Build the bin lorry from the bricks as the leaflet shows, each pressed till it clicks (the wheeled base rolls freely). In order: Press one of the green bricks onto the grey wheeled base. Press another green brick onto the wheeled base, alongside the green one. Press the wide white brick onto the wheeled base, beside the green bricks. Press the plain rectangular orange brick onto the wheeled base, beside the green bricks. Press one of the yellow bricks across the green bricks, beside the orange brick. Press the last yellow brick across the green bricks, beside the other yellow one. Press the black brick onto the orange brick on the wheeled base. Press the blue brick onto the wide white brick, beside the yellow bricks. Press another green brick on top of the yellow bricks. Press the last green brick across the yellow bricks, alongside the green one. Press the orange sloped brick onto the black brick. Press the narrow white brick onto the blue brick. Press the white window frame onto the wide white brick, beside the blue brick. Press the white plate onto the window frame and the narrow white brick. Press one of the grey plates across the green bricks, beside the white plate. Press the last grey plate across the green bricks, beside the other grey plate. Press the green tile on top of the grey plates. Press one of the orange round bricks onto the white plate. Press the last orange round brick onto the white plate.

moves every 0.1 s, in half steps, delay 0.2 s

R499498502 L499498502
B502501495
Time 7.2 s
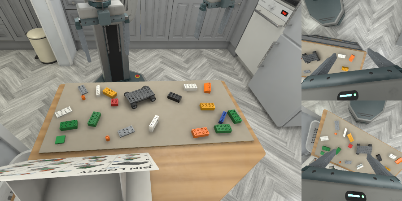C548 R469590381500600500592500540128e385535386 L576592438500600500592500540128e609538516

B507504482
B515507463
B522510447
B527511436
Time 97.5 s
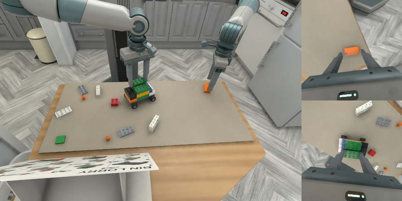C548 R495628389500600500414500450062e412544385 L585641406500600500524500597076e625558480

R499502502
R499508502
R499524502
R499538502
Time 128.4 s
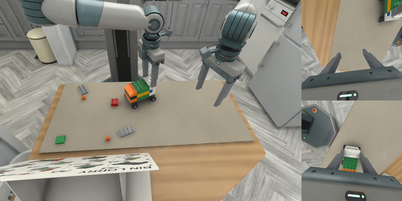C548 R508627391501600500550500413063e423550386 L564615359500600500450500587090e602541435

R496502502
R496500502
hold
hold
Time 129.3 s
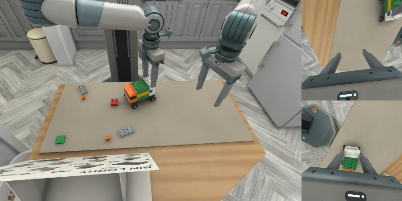C548 R507627391500600500550499413063e423550386 L564616359500600500450500587090e602541435

hold
R499498502
hold
R499486502
R497470500
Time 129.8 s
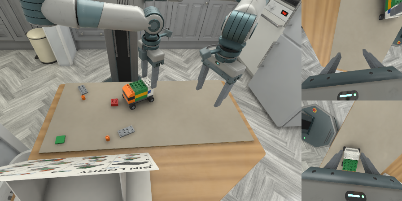C548 R507627391500600500550500413073e423550386 L564616359500600500450500587090e602541435

R493454489498490499500
R486450473498474499500
R475454446500454500503
R462466420500432500500
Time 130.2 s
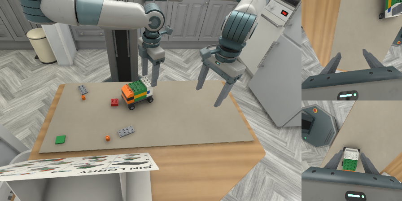C548 R507624390500600500550500414073e423548387 L564616359500600500450500587090e602541435

R454478398500416500500
R449490388500406500500
R449502386500404500500
R449514386499402502500
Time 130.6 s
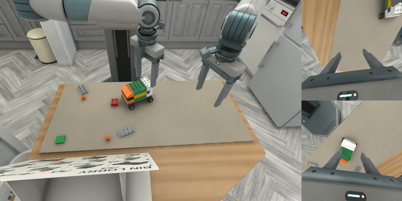C548 R503618379500600500576500434076e417547386 L564616359500600500450500587090e602541435

R449528386497402500500
R449538386497404500500
R451554390497408500500
R455570401498416499500
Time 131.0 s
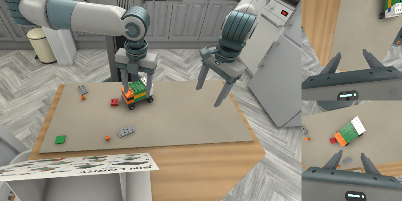C548 R495619360500600501599500483076e413551385 L564616359500600500450500587090e602541435

R464582418498430499500
R473588442497448500500
R484578463497468500500
R491562482497482500500
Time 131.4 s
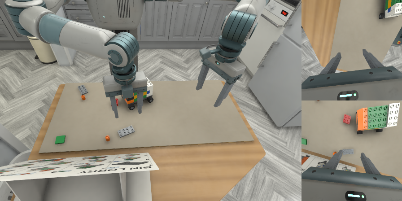C548 R487630343500600501595499531076e412559384 L564616359500600500450500587090e602541435

R495540493
R498522499
hold
R499502502
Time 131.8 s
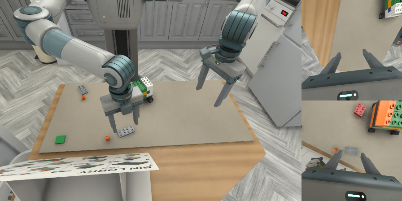C548 R485641338500600501589500545076e414565384 L564616359500600500450500587090e602541435

hold
hold
R497506503
R499516504
R499532504
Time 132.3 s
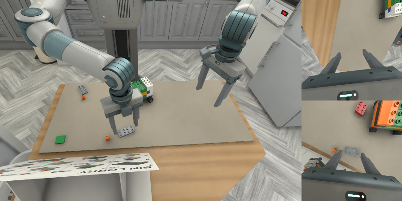C548 R485642338500600500589500545076e414566384 L564616359500600500450500587090e602541435

R499540502
R499534502
R499520502500500500460
R499504502498500499460
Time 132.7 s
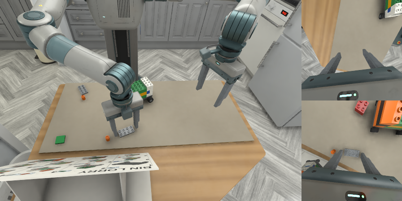C548 R485648338500600500589500545076e414569385 L564616359500600500450500587090e602541435

R497498500498500499460
R496498502500500500490
R497494503500500500490
R499472504500502500490
